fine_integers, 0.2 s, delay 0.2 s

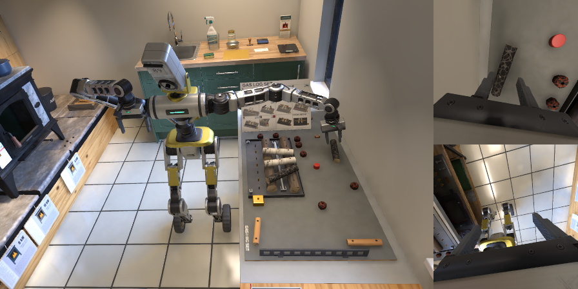R 303 -157 340, 0 0 -100, 0 -100 0, 110. L 146 797 109, 3 19 -98, -7 -98 -20, 48. Base. Camera 1377 326 1037, -80 -9 -60, -4 100 -9
30333,-15731,33980,-31404,2,-8,11000,14600,79726,10911,-29418,1139,-379,4782,0,0,0

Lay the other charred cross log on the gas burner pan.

30345,-15724,33976,-31411,1,-3,11000,13897,80866,8732,-29188,2413,-230,4782,-21,-1,0
